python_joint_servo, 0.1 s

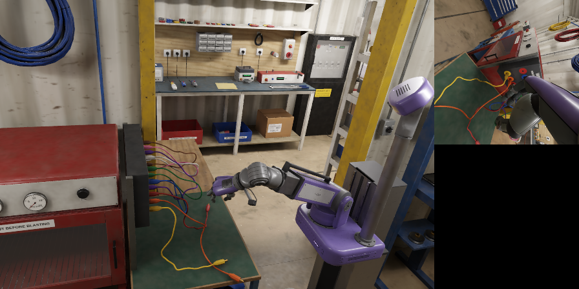R joints -18 118 70 -42 -93 8, 601 40 400, -12 -52 -85, 98 -21 0, 32, tips 15 24 122, 24 71 123, 6 71 123, -8 32 78, -18 32 70. Torso joints 703. Base. Camera 946 1019 1157, -27 -85 -45, -96 27 8
arm.servo_j([-0.322, 2.053, 0.070, -0.738, -1.620, 0.137])
arm.gripper.move(0.032)
arm.move_thumb(0.015, 0.024, 0.122)
arm.move_index(0.024, 0.071, 0.123)
arm.move_middle(0.006, 0.071, 0.123)
arm.move_ring(-0.008, 0.032, 0.078)
arm.move_little(-0.018, 0.032, 0.070)
torso.move(0.703)
base.move(0.000, 0.000, 0.000)

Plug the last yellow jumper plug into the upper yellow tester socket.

arm.servo_j([-0.327, 2.028, 0.067, -0.763, -1.625, 0.187])
arm.move_ring(-0.008, 0.031, 0.078)
